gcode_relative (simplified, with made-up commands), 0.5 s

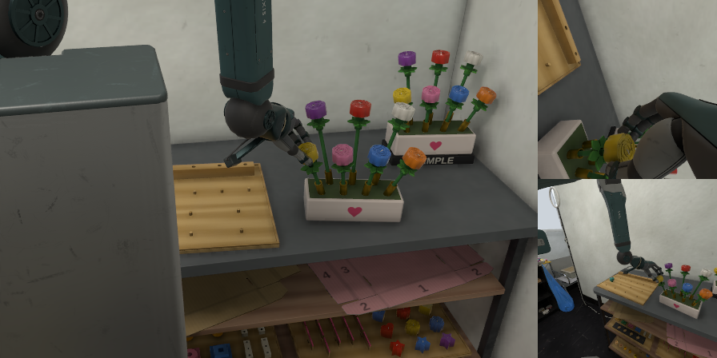R 465 -416 168, 5 -64 -77, 96 -17 20, 33, tips 15 22 124, 24 71 125, 7 70 125. Base. Camera -433 -96 669, 83 -23 -51, -26 -97 2

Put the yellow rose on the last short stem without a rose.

G91 G1 X1.8 Y-4.9 Z-9.8 A-0.1 B0.0 C-0.1 S18.8
